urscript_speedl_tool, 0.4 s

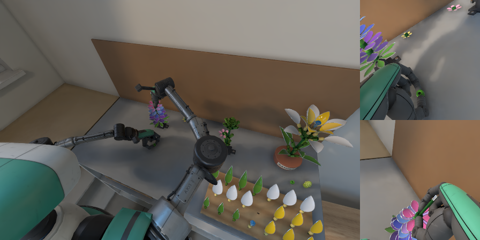R -193 584 609, -28 96 -6, -23 -1 97, 4, tips 17 33 107, 19 58 109, 7 45 63, -10 43 56, -22 41 51. L -215 763 465, 23 95 -21, -66 -1 -75, 3, tips 18 -34 106, 19 -59 108, 6 -45 63, -10 -43 56, -22 -42 51. Base. Camera 761, -7 76 64, 100 10 0

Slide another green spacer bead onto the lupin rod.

speedl(in_tool([0.000, 0.000, -0.001, 0.00, 0.00, 0.00]), a=5) # right
rq_move(242) # right
set_thumb([-0.003, -0.024, 0.011]) # right
set_index([-0.002, 0.025, 0.011]) # right
set_middle([0.000, 0.000, 0.000]) # right
set_ring([0.000, 0.000, 0.000]) # right
set_little([0.000, 0.000, 0.000]) # right
speedl(in_tool([0.027, -0.010, -0.126, 0.00, 0.00, 0.00]), a=5) # left
rq_move(255) # left
set_thumb([0.000, 0.000, 0.000]) # left
set_index([0.000, 0.000, 0.000]) # left
set_middle([0.000, 0.000, 0.000]) # left
set_ring([0.000, 0.000, 0.000]) # left
set_little([0.000, 0.000, 0.000]) # left
set_base([0.000, 0.000, 0.000])
